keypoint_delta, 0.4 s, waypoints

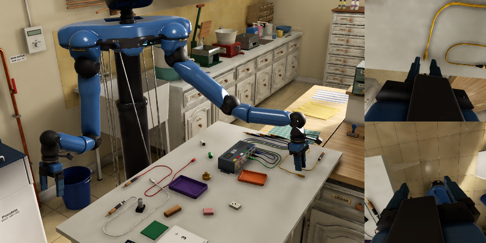R -578 855 1249, -7 98 -21, -84 6 55, 94. L 508 865 1396, 13 98 -12, 67 0 74, 28. Base. Camera 918, -1 41 91, 100 3 0

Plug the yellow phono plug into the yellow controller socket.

R500501500 L501538500499501501499501501 B500500500
